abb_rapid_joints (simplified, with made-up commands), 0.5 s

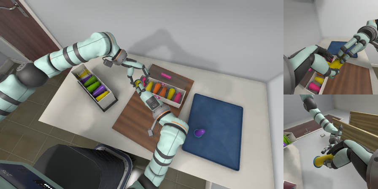R joints 32 20 16 114 105 -82 -27, 522 -169 292, 57 56 -60, 15 64 75, 17, tips 12 24 105, 18 53 106, 3 54 105. L joints 94 18 -55 53 125 -74 33, 550 -147 289, -46 -38 -81, -67 74 3, 37, tips 12 -14 105, 18 -65 105, 4 -64 105. Torso joints 237. Base. Camera 317 -292 760, 36 22 -91, 43 -90 -5
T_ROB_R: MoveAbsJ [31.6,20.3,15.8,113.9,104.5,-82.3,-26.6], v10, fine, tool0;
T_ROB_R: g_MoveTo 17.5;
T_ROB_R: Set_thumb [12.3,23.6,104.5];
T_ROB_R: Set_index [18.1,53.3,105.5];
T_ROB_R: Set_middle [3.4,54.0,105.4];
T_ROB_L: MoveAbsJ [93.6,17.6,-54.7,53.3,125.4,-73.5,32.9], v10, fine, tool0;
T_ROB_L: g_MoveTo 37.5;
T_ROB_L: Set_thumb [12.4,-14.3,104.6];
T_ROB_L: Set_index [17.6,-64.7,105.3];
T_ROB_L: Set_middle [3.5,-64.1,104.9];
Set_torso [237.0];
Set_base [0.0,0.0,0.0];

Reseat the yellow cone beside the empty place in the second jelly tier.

T_ROB_R: MoveAbsJ [31.8,20.3,15.6,113.6,104.2,-82.3,-27.2], v10, fine, tool0;
T_ROB_R: g_MoveTo 2.6;
T_ROB_R: Set_thumb [13.8,31.9,102.6];
T_ROB_R: Set_index [17.0,47.2,103.8];
T_ROB_R: Set_middle [3.8,51.6,104.6];
T_ROB_L: MoveAbsJ [92.9,17.5,-55.1,54.6,124.3,-72.3,33.4], v20, fine, tool0;
T_ROB_L: g_MoveTo 28.0;
T_ROB_L: Set_thumb [12.4,-20.3,104.6];
T_ROB_L: Set_index [17.6,-59.7,105.3];
T_ROB_L: Set_middle [3.6,-60.1,104.9];
Set_base [0.1,-0.1,0.0];
